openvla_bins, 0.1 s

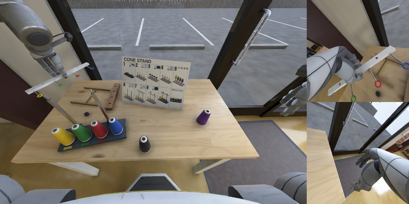R 493 19 380, 0 67 74, 76 -48 44, 60, tips 12 12 134, 26 89 136, 7 89 135, -11 43 71. L -436 -134 491, -3 65 76, 83 44 -34, 16, tips 16 -34 134, 24 -66 135, 7 -66 135, -11 -65 132. Base. Camera 548, 0 -67 -74

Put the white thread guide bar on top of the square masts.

128 128 128 128 128 128 149 128 128 128 128 128 128 128 128 128 128 128 128 140 133 113 128 140 142 2 128 128 128 128 128 128 128 128 128 128 128 128 128 128 128
